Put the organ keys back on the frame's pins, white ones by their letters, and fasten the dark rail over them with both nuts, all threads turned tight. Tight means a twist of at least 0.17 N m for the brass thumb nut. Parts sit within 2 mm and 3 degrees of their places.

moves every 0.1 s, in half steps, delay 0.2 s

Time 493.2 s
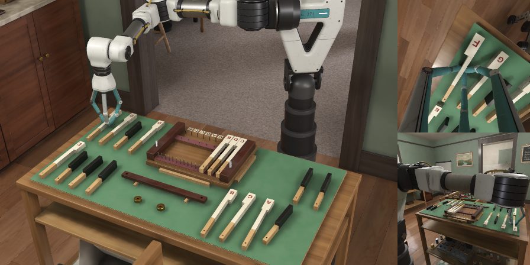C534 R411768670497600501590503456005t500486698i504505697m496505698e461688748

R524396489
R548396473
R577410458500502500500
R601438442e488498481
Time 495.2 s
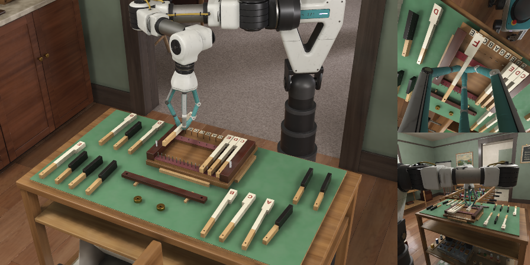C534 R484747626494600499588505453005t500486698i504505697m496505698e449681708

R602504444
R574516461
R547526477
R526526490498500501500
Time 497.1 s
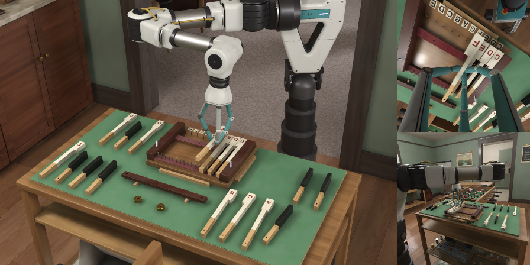C534 R508752612494600498588505453005t500486698i504505697m496505698e450678681

R503504503502500499500
R503510503501500498500
R501512504
R501514504
R501512504
R502512501
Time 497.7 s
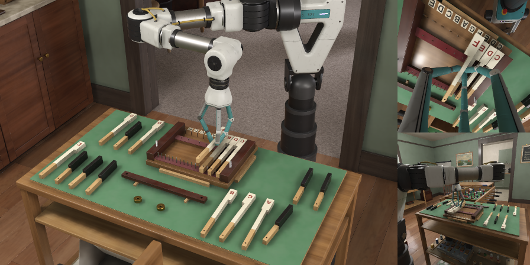C534 R508753612495600499588504453005t500486698i504505697m496505698e450679681

R502508501t500514496i486490493
R504506501500502500500
hold
hold
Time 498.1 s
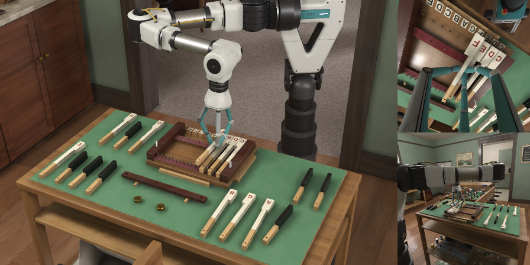C534 R508756612495600499588504453005t500486698i504505697m496505698e450679681

hold
hold
Ri488491494m513491494
Rt500507498i494495497m506495497
Rt500499500i500500501m499500500
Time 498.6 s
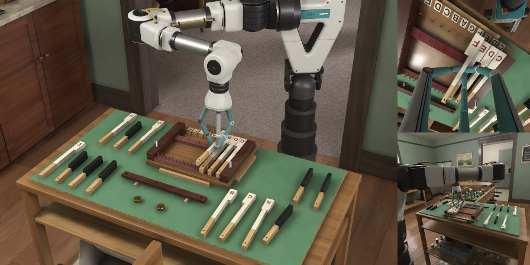C534 R508756612495600499588504452005t500486699i504505697m496505698e450679681

Ri501500500
Rt500499500i501501500m499501500
Rt500499500i502501500m499501500
Rt500497500i503501500m497501500
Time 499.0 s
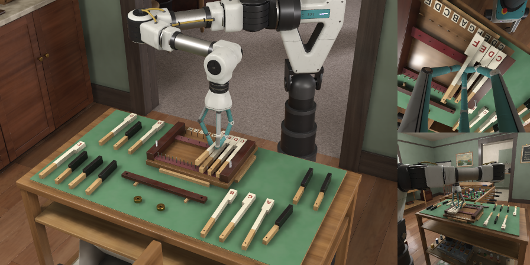C534 R508756612495600499588504452008t500484699i505506698m494506698e450679681

Rt500495500i509504501m492503501
Rt500497500i509503501m492503501
Rt500501500i508503501m494502501
Rt500502500i506502502m496501501
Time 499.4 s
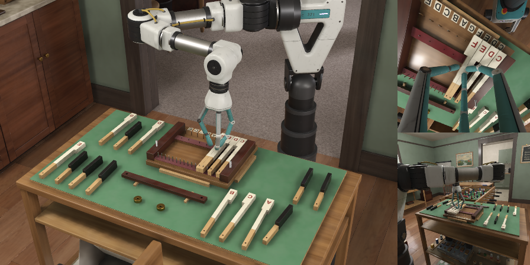C534 R508756612495600499588504452019t500480699i511508698m489508699e450679681

Rt500501500i505502502m497501501
Ri505502502m497501501
R501496502i505502502
Ri505502502
R501490502i505502502
R503482503m500500499
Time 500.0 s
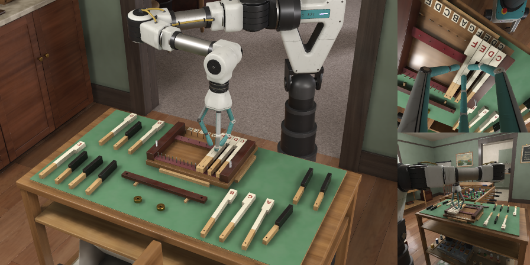C534 R508756612495600499588504452025t500481699i516510699m483510700e450679681

R503476503m501500500
R502472501i498499499
R502476501i497499499
R502482501i497499499
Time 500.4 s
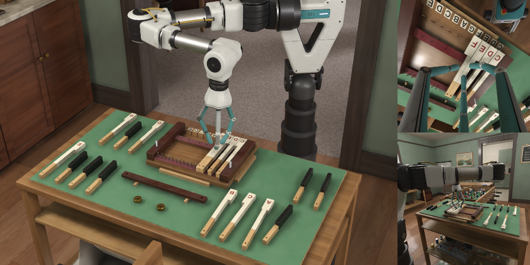C534 R508754612495600499588504452028t500481699i520511701m483510700e450679681

hold
R502492501
hold
hold
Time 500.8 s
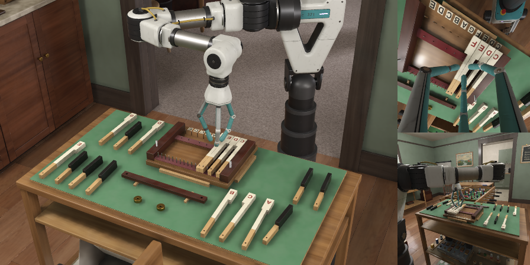C534 R508751612495600499588504452026t500481699i517510700m483510700e450678681

hold
R490486509t500496501i502501500m497501500
R476478518t500495501i504502500m496502500
R448476535t500496500i503502500
R420482552
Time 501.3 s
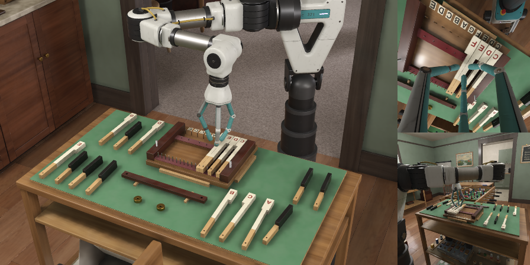C534 R508751612495600499588504452027t500480700i517510700m483510700e450678681

R396490563
R384494571502500499500
R379496575
R377498577502502499500e509526639
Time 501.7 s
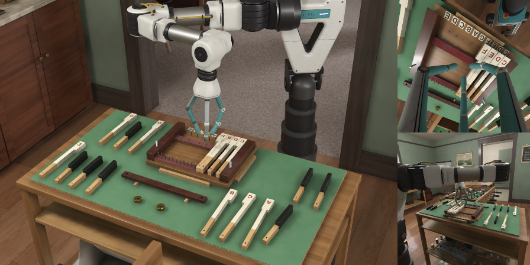C534 R497748618495600499588504452035t500476700i520512700m480512700e448679694

R375498578e516530633
R375498578e523532623
R375498578e526524611
R377498575502500499500e527518601
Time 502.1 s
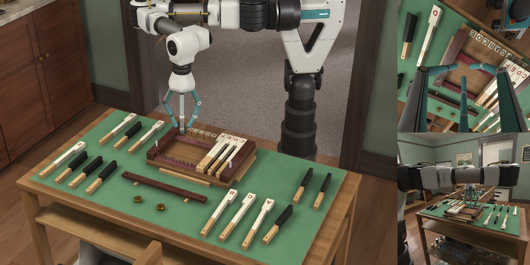C534 R478748629496600500587503451035t500476700i520512700m480512700e449681716

R375498578e531514587
R375496576e530508577
R375496578e528508571
R375498578502502501500e524506559
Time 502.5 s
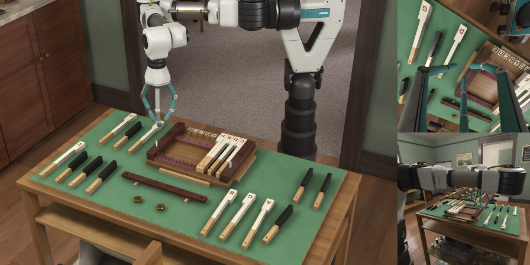C534 R458748641497600500587503451035t500476700i520512700m480512700e454685732

R377502575e521506548
R382512572
R401532560
R427550548
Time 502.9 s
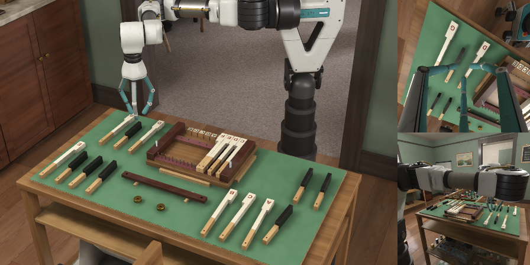C534 R439748653498600501587503451035t500476700i520512700m480512700e458686742

R457560530
R477558515e501508502
R494542506500500500500
R498524501
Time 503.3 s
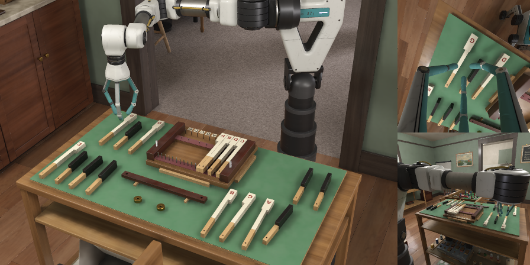C534 R425755661498600501587503451035t500476700i520512700m480512700e460686747

R502512499
hold
hold
hold
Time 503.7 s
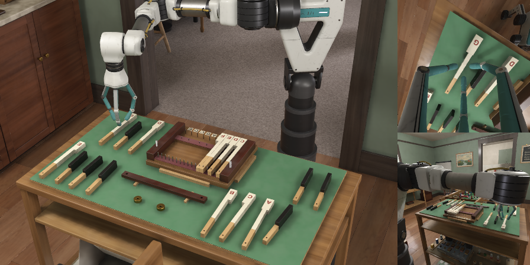C534 R424760662498600502587503451035t500476700i520512700m480512700e460687747

hold
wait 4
R502516499
R502532499t500501499i498499499m502499499
R502540499t500501500i499499500m501499500
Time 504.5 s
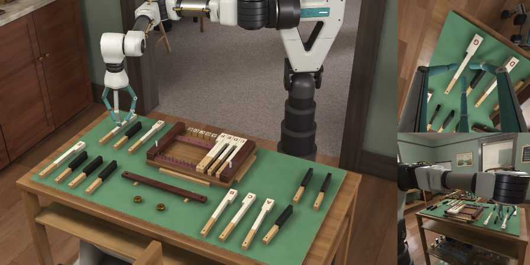C534 R424761661498600501587503451035t500476700i520512700m480512700e460687747

R502534501t500502500i498498500m503498500
R502524501t500504500i496498500m504498500
R504514501t500504500i495497500m505497500
Rt500504500
